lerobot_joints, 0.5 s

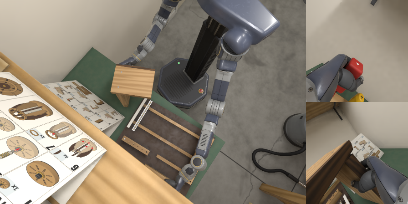R joints 42 14 -72 109 -21 -44 112, 552 -26 1067, 61 72 -32, 77 -64 1, 22, tips 15 25 125, 21 62 126, 4 62 125, -12 61 123, -28 60 109. L joints 46 55 -19 41 78 -31 15, 723 537 1099, 83 -51 -25, -53 -85 -4, 9, tips 21 -29 122, 20 -58 123, 5 -48 122, -12 -52 121, -28 -68 109. Torso joints 656. Base. Camera 632 376 2103, -14 -20 -97, -82 57 0
{"right_j1.pos": 41.7, "right_j2.pos": 14.5, "right_j3.pos": -72.4, "right_j4.pos": 109.1, "right_j5.pos": -20.6, "right_j6.pos": -44.3, "right_j7.pos": 111.8, "right_grip.pos": 23, "right_thumb_x.pos": 14.9, "right_thumb_y.pos": 24.9, "right_thumb_z.pos": 124.7, "right_index_x.pos": 20.7, "right_index_y.pos": 61.7, "right_index_z.pos": 125.7, "right_middle_x.pos": 4.3, "right_middle_y.pos": 62.1, "right_middle_z.pos": 125.3, "right_ring_x.pos": -12.4, "right_ring_y.pos": 61.5, "right_ring_z.pos": 122.7, "right_little_x.pos": -28.1, "right_little_y.pos": 59.6, "right_little_z.pos": 109.3, "left_j1.pos": 46.3, "left_j2.pos": 55.0, "left_j3.pos": -18.7, "left_j4.pos": 41.4, "left_j5.pos": 77.9, "left_j6.pos": -31.3, "left_j7.pos": 15.3, "left_grip.pos": 9, "left_thumb_x.pos": 21.0, "left_thumb_y.pos": -29.2, "left_thumb_z.pos": 121.6, "left_index_x.pos": 20.2, "left_index_y.pos": -58.1, "left_index_z.pos": 122.5, "left_middle_x.pos": 4.7, "left_middle_y.pos": -47.8, "left_middle_z.pos": 122.4, "left_ring_x.pos": -12.3, "left_ring_y.pos": -52.1, "left_ring_z.pos": 121.0, "left_little_x.pos": -27.7, "left_little_y.pos": -68.4, "left_little_z.pos": 109.2, "t1.pos": 656.2, "forward.pos": 0.0, "left.pos": 0.0, "turn_left.pos": 0.0}

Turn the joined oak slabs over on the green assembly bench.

{"right_j1.pos": 41.3, "right_j2.pos": 14.7, "right_j3.pos": -72.3, "right_j4.pos": 109.0, "right_j5.pos": -20.2, "right_j6.pos": -44.6, "right_j7.pos": 112.2, "right_grip.pos": 7, "right_thumb_x.pos": 19.8, "right_thumb_y.pos": 64.9, "right_thumb_z.pos": 107.7, "right_index_x.pos": 20.1, "right_index_y.pos": 44.8, "right_index_z.pos": 119.6, "right_middle_x.pos": 4.6, "right_middle_y.pos": 54.4, "right_middle_z.pos": 122.4, "right_ring_x.pos": -11.8, "right_ring_y.pos": 56.3, "right_ring_z.pos": 121.2, "right_little_x.pos": -27.8, "right_little_y.pos": 55.4, "right_little_z.pos": 108.3, "left_j1.pos": 44.4, "left_j2.pos": 53.3, "left_j3.pos": -15.4, "left_j4.pos": 37.1, "left_j5.pos": 82.9, "left_j6.pos": -29.9, "left_j7.pos": 5.7, "left_grip.pos": 0, "left_thumb_x.pos": 22.9, "left_thumb_y.pos": -52.8, "left_thumb_z.pos": 114.1, "left_index_x.pos": 19.9, "left_index_y.pos": -47.6, "left_index_z.pos": 119.7, "left_middle_x.pos": 3.9, "left_middle_y.pos": -47.8, "left_middle_z.pos": 122.4, "left_ring_x.pos": -11.9, "left_ring_y.pos": -51.2, "left_ring_z.pos": 120.9, "left_little_x.pos": -27.1, "left_little_y.pos": -66.9, "left_little_z.pos": 109.1, "t1.pos": 656.3, "forward.pos": 0.1, "left.pos": 0.1, "turn_left.pos": 0.0}
